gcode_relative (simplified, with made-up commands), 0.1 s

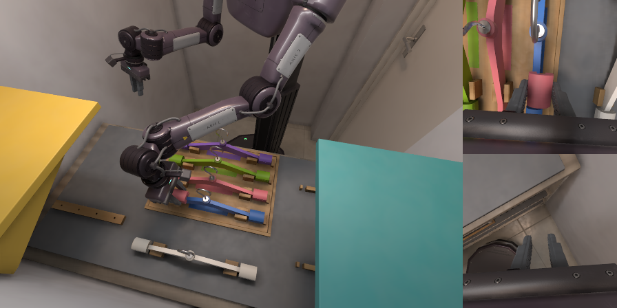R 505 -231 1004, 28 0 -96, 30 -95 9, 24. L 580 271 978, -18 14 -97, 75 66 -4, 35. Base. Camera 586 565 1595, -31 -44 -84, -82 58 -1

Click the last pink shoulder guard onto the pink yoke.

T2 G91 G1 X-1.3 Y-27.7 Z-5.6 A0.4 B-0.5 C0.1 S25.5
